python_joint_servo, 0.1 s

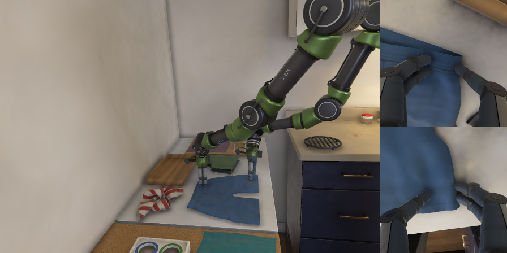R joints -13 16 60 40 -85 68, 516 -46 18, 6 4 -100, 45 -89 -1, 38, tips 0 -29 145, 12 26 147, -12 28 146. L joints -4 33 33 39 -38 113, 673 147 18, 4 3 -100, 72 -69 1, 39, tips 0 28 145, 12 -28 147, -12 -29 146. Torso joints 767. Base. Camera -167 997 644, 70 -66 -27, -71 -70 -9
right.servo_j([-0.224, 0.281, 1.046, 0.702, -1.482, 1.183])
right.gripper.move(0.038)
right.move_thumb(0.000, -0.029, 0.145)
right.move_index(0.012, 0.026, 0.147)
right.move_middle(-0.012, 0.028, 0.146)
left.servo_j([-0.062, 0.572, 0.582, 0.676, -0.669, 1.981])
left.gripper.move(0.039)
left.move_thumb(0.000, 0.028, 0.145)
left.move_index(0.012, -0.028, 0.147)
left.move_middle(-0.012, -0.029, 0.146)
torso.move(0.767)
base.move(0.000, 0.000, 0.000)

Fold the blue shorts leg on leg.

right.servo_j([-0.231, 0.284, 1.032, 0.704, -1.470, 1.181])
right.gripper.move(0.029)
right.move_thumb(0.000, -0.024, 0.145)
right.move_index(0.012, 0.021, 0.147)
right.move_middle(-0.012, 0.023, 0.146)
left.servo_j([-0.056, 0.562, 0.586, 0.692, -0.666, 1.962])
left.gripper.move(0.030)
left.move_thumb(0.000, 0.023, 0.145)
left.move_index(0.012, -0.023, 0.147)
left.move_middle(-0.012, -0.025, 0.146)
